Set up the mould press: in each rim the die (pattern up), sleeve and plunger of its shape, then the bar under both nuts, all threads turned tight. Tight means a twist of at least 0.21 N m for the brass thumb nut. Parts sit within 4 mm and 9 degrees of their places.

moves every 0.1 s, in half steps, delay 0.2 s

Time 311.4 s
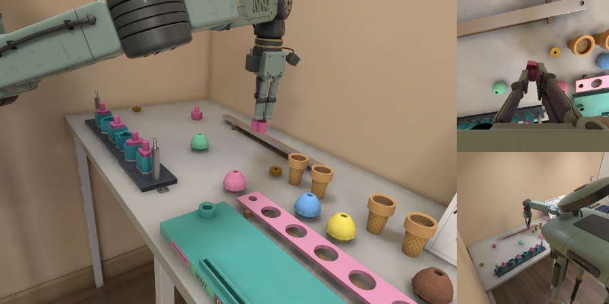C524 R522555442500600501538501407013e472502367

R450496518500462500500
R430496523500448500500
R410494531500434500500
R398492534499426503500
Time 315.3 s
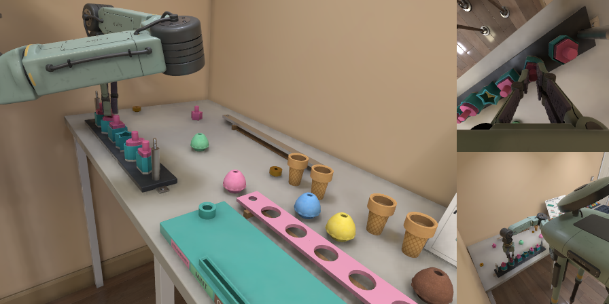C524 R415570478500600499498501600013e475515411

hold
hold
R500492500
R500478500
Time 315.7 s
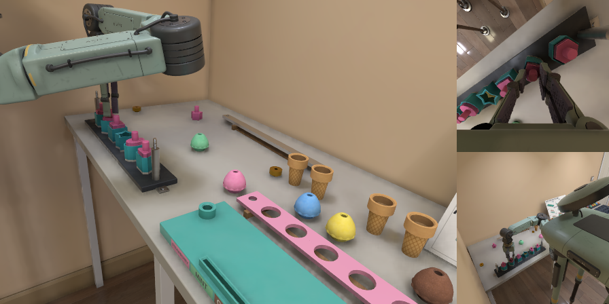C524 R415570478500600499498501600024e475515411

R504460502
R506448506
R522448519500500500508
R547456541500502500500
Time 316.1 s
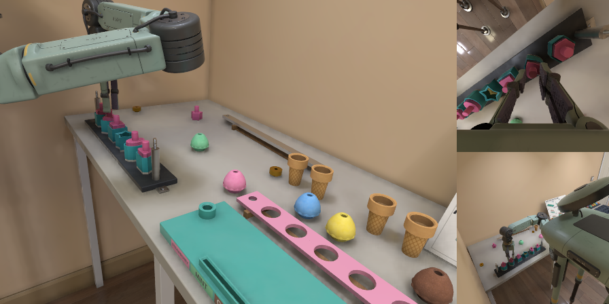C524 R415565478500600499498501600024e475513411

R572472561
R588486575500504500500
R595496582500504500500
R598502584500504500500
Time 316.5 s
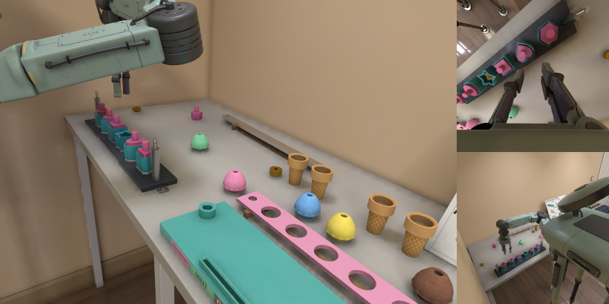C524 R424556486499600499499501600032e474510412

R599508586501504497500
R598512584501504497500
R598518584502504499500
R597524586502504499500
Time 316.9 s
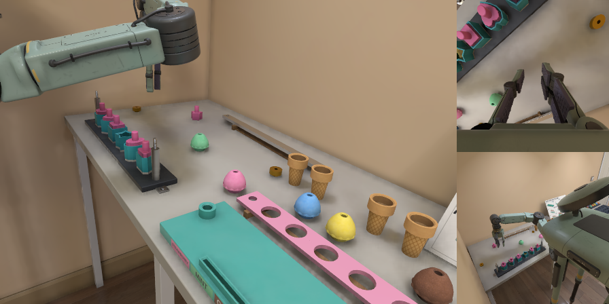C524 R444556503499600498502502600032e472512419

R591528580502504496500
R584534572502504496500
R567542557
R547548541
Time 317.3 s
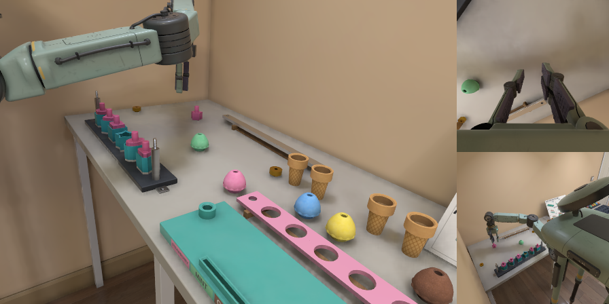C524 R464560521498600498505502600032e466515433

R528546525
R512536511
R502522503
hold
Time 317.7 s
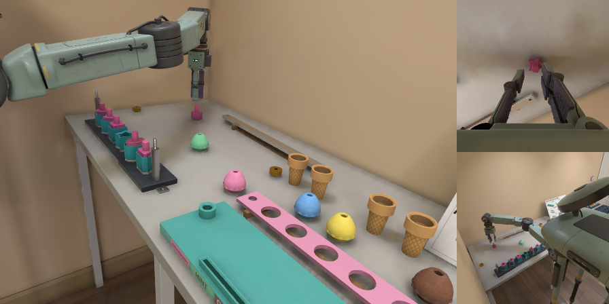C524 R475569529499600498506502600032e461519442

R500502500
R500500500500502500500
hold
hold
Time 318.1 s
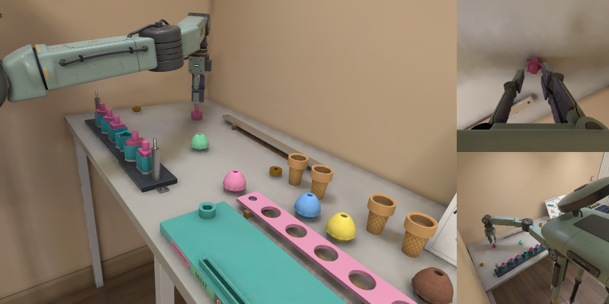C524 R475572530500600499506501600032e461520442

R499516503
R499530503
R498534501
R500526500
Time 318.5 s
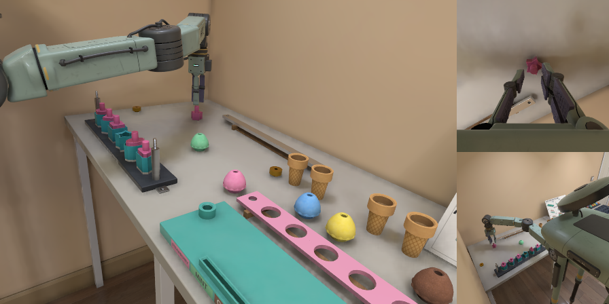C524 R475572530500600499507501600032e461521442

R500516500
R502508499
hold
R500500500
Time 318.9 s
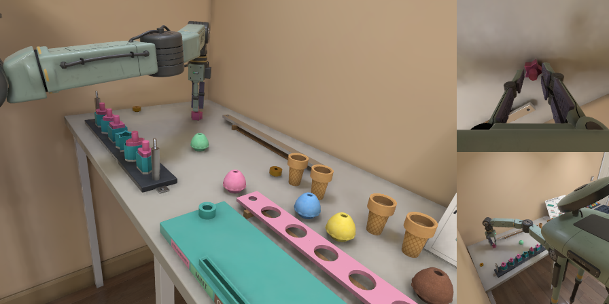C524 R475578530500600499507501600032e462524442

R500500500500500500468
R500502500
R500502500
hold
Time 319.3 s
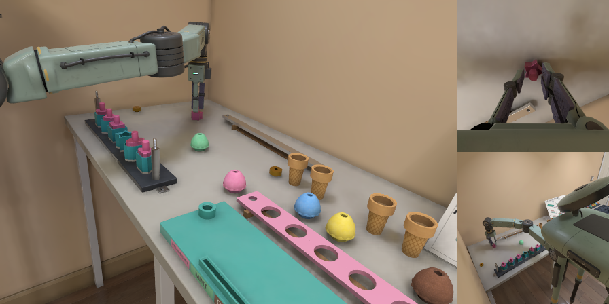C524 R475578530500600499507501600031e462524442

hold
hold
hold
hold
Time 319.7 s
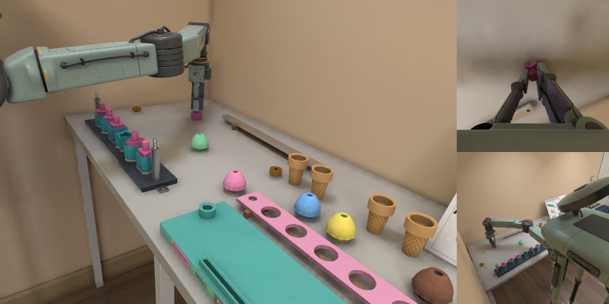C524 R475579530500600499507501600014e462524442

hold
hold
R500486500
R499472498
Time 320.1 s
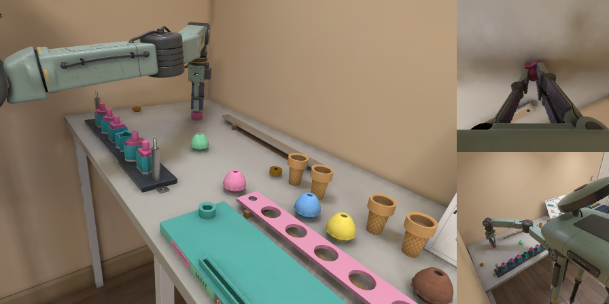C524 R475579530500600499507501600013e462524442

R494450490500502500500
R487438473500508500500
R476432447500516500500
R462436425500524500500e538472426
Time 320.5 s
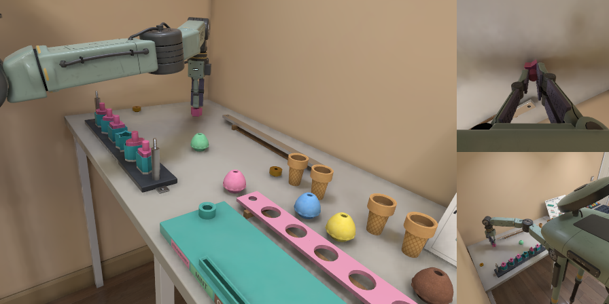C524 R474573529500600499507501600013e462521441

R454446408498530501500
R449454397499534503500
R448464391499534503500
R445472390499534503500
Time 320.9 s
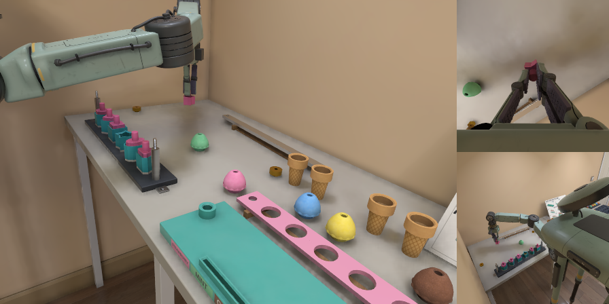C524 R467560515501600500523500597013e469515426

R445478390497536502500
R446484392497536502500
R444488389497536502500
R443492387499536503500
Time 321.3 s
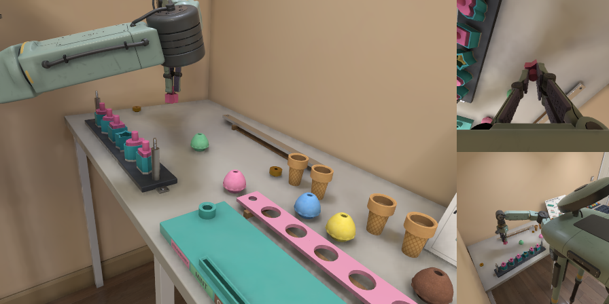C524 R456554493500600501546499589013e475510406

R445498390499534503500
R446504392498534504500
R448512398498532504500
R455520415498528501500
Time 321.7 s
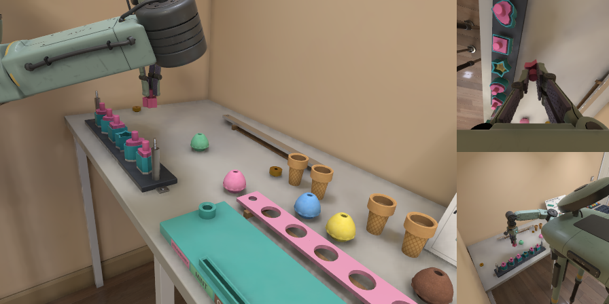C524 R445552470500600501567499574013e476507386

R468530438498520501500
R480538461499514503500
R490536480
R497524495498502501500
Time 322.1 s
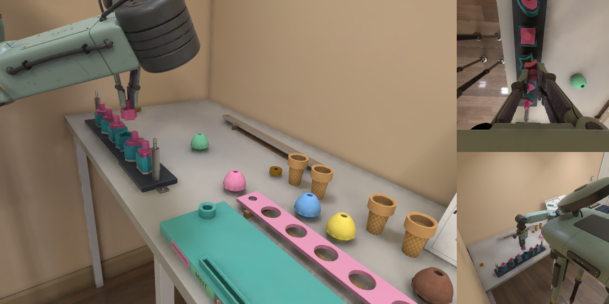C524 R436556452500600500580500560013e474507370

R500512500
hold
hold
R500500500
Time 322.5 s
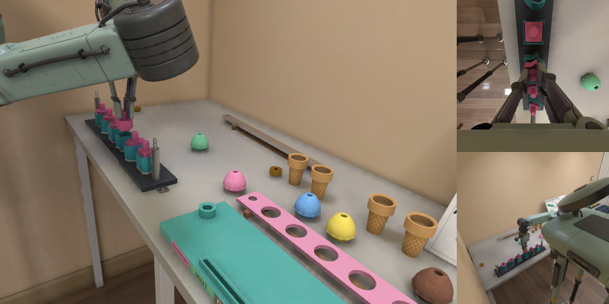C524 R435562449499600499582501557013e474509368

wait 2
R500512500500502500500
R500524500
R498528501
R498526501
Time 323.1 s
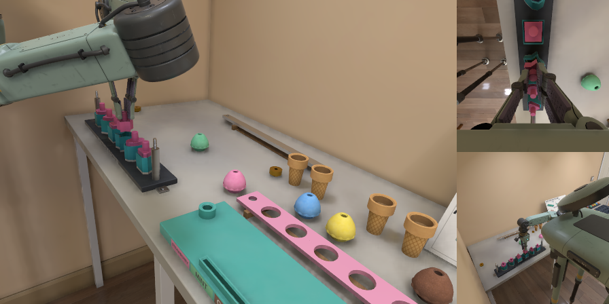C524 R435563449499600499582501557013e474509368

R500524500e506520501
R502520499e504518500
hold
R500504500
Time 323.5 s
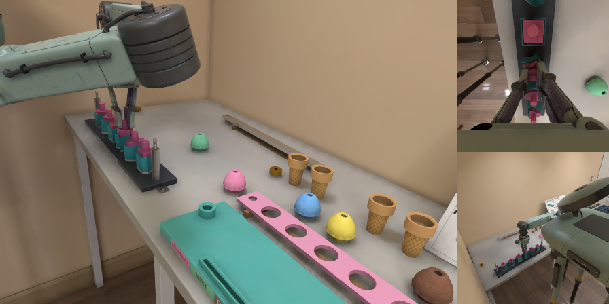C524 R434568449499600499583501556013e475512369

hold
hold
R500500500500500500512
hold
